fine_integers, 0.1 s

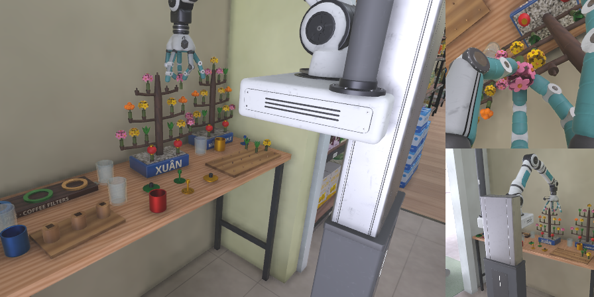R 626 -74 365, 0 0 -100, 100 -3 0, 21, tips 0 -18 144, 90 -30 145, 11 15 145, -11 15 145, -89 -29 145. Base. Camera -183 727 500, 56 -75 -34, -79 -61 5
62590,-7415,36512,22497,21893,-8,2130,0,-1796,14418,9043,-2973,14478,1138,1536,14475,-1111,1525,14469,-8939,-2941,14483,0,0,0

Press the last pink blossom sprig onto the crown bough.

65482,-5195,38975,22464,21947,-6,648,0,709,12684,8998,-2889,14457,-262,-443,13025,257,-457,12953,-9000,-2964,14466,-11,21,0
